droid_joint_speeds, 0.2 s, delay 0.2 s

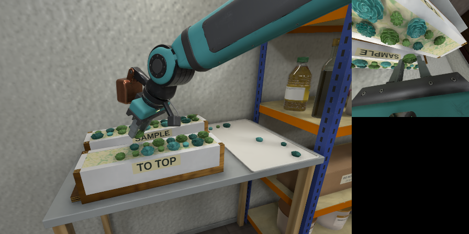R joints -40 9 104 5 31 -8, 662 521 138, 42 42 -80, -71 71 0, 34. Camera 184 507 334, 92 -20 -33, -23 -97 -5

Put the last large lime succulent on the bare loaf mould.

[-0.06, 0.03, -0.02, 0.01, -0.01, -0.06, 0.71]
